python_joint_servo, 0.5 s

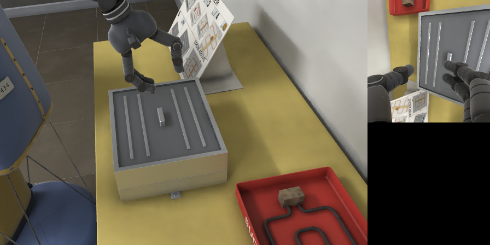R joints 149 37 -115 128 -66 19 -16, 641 -122 1070, 43 8 -90, -86 -26 -44, 60, tips 0 -42 177, 15 40 178, -15 41 178. Torso joints 443. Camera 795 -887 1580, -11 75 -65, 99 10 -5
arm.servo_j([2.607, 0.645, -2.005, 2.233, -1.156, 0.324, -0.273])
arm.gripper.move(0.060)
arm.move_thumb(0.000, -0.042, 0.177)
arm.move_index(0.015, 0.040, 0.178)
arm.move_middle(-0.015, 0.041, 0.178)
torso.move(0.443)

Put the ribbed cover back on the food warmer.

arm.servo_j([2.664, 0.704, -1.979, 2.392, -1.126, -0.061, -0.165])
